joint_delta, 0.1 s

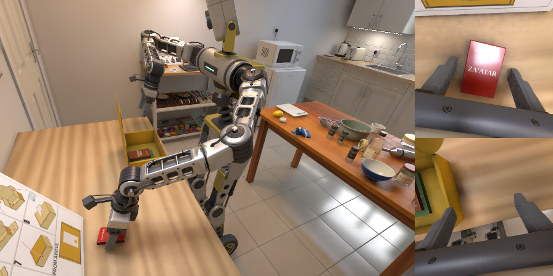R joints 103 52 -115 137 64 -75 93, 362 -178 994, 34 -3 -94, -7 -100 0, 84. L joints 69 47 -87 62 84 -52 -2, 590 350 869, 33 -10 -94, -30 -95 0, 74. Torso joints 481. Base. Camera 578 805 1466, -44 -73 -53, -88 47 10

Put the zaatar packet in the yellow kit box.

L500500500501500500500496 B500500500
